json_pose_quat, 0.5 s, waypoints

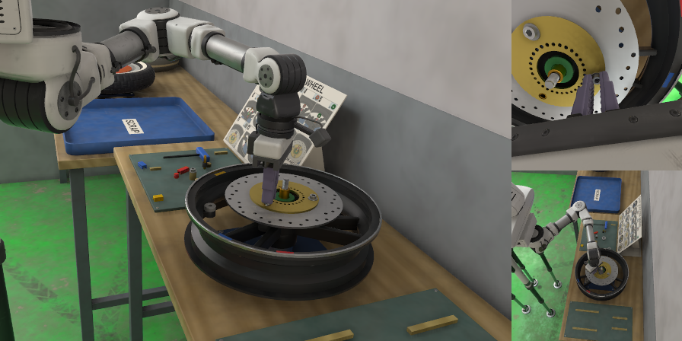R 613 -78 143, 0 0 -100, -62 -78 0, 10. Base. Camera 249 -801 541, 38 83 -40, 92 -38 8
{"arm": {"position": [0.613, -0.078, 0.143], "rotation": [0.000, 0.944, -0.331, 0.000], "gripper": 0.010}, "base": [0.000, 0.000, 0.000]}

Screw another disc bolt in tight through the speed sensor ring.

{"arm": {"position": [0.612, -0.078, 0.142], "rotation": [0.000, 0.627, -0.779, -0.001], "gripper": 0.000}}
